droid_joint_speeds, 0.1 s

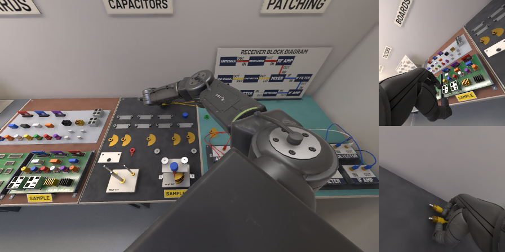R joints 75 27 -111 53 47 -69 112, 653 -342 854, 6 -12 -99, 45 -88 14, 10, tips 15 24 91, 15 56 92, 5 36 63, -8 34 56, -18 33 51. L joints 73 74 -73 123 57 -67 35, 497 290 1054, 5 16 -99, -97 26 -1, 12, tips 14 -22 90, 14 -57 92, 5 -36 62, -8 -34 55, -18 -33 49. Torso joints 781. Base. Head -42 53. Camera 109 -49 1443, 44 -40 -80, -67 -74 0

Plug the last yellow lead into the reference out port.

[-0.01, -0.01, 0.01, -0.02, 0.00, 0.01, -0.01, 0.87, 0.000, 0.000, 0.000, 0.000, 0.000, 0.000, 0.000, 0.000, 0.000, 0.000, 0.000, 0.000, 0.000, 0.000, 0.000, 0.00, -0.01, 0.00, -0.01, 0.00, 0.00, 0.00, 0.84, 0.000, 0.000, 0.000, 0.000, 0.000, 0.000, 0.000, 0.000, 0.000, 0.000, 0.000, 0.000, 0.000, 0.000, 0.000, 0.000, 0.000, 0.000, 0.00, 0.00, 0.00]
